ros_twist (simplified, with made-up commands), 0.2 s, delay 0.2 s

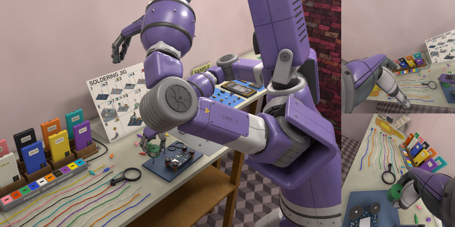R 498 -80 79, 0 0 -100, 82 57 0, 33, tips 15 22 124, 23 71 125, 6 70 125, -10 43 56. L 464 111 541, 0 0 -100, -100 0 0, 96, tips 15 12 123, 21 -106 124, 4 -106 125, -13 -107 122. Base. Camera 111 870 877, 27 -81 -52, -94 -34 3

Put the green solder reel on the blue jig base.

right_twist: {linear: {x: 0.008, y: -0.002, z: -0.019}, angular: {x: 0.00, y: 0.00, z: 0.00}}
right_gripper: {position: 0.019}
right_thumb: {thumb_x: 0.000, thumb_y: 0.000, thumb_z: 0.000}
right_index: {index_x: 0.000, index_y: 0.000, index_z: 0.000}
right_middle: {middle_x: 0.000, middle_y: 0.000, middle_z: 0.000}
right_ring: {ring_x: 0.000, ring_y: 0.000, ring_z: 0.000}
left_twist: {linear: {x: 0.000, y: 0.000, z: 0.000}, angular: {x: 0.00, y: 0.00, z: 0.00}}
left_gripper: {position: 0.096}
left_thumb: {thumb_x: 0.000, thumb_y: 0.000, thumb_z: 0.000}
left_index: {index_x: 0.000, index_y: 0.000, index_z: 0.000}
left_middle: {middle_x: 0.000, middle_y: 0.000, middle_z: 0.000}
left_ring: {ring_x: 0.000, ring_y: 0.000, ring_z: 0.000}
cmd_vel: {linear: {x: 0.000, y: 0.000}, angular: {z: 0.00}}
